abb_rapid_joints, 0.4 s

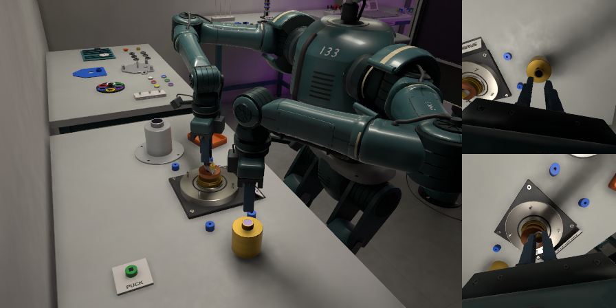R joints 97 21 -101 106 -86 80 -59, 395 -30 101, 0 0 -100, -60 -80 0, 14. L joints 98 56 -97 119 -86 88 -145, 393 216 130, 0 0 -100, 47 88 0, 23. Torso joints 399. Base. Camera 676 739 593, -36 -78 -51, -91 40 2
T_ROB_R: MoveAbsJ [97.1,21.2,-100.6,106.3,-85.9,80.3,-59.0], vmax, fine, tool0;
T_ROB_R: g_MoveTo 13.5;
T_ROB_L: MoveAbsJ [98.1,55.8,-96.9,119.0,-86.0,87.6,-144.9], vmax, fine, tool0;
T_ROB_L: g_MoveTo 23.4;
Set_torso [399.3];
Set_base [0.0,0.0,0.0];

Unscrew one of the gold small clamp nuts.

T_ROB_R: MoveAbsJ [95.4,21.5,-98.7,106.4,-87.0,81.6,-111.1], vmax, fine, tool0;
T_ROB_R: g_MoveTo 0.0;
T_ROB_L: MoveAbsJ [98.1,55.9,-97.0,119.1,-86.0,87.6,-144.9], vmax, fine, tool0;
